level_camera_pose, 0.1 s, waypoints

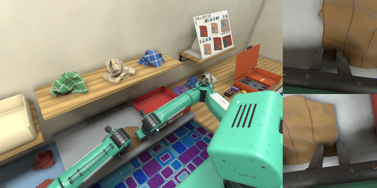R 3 749 558, -19 94 29, 84 0 55, 28. L -129 749 464, -18 94 28, 83 -1 55, 28. Base. Camera 1605, 0 61 79, 100 1 0
R501687390481594529584500555028 L468687366482594528583499555028 B500500500

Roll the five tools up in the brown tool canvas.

R500688389481594529584500554023 L468688366482594528584500555024
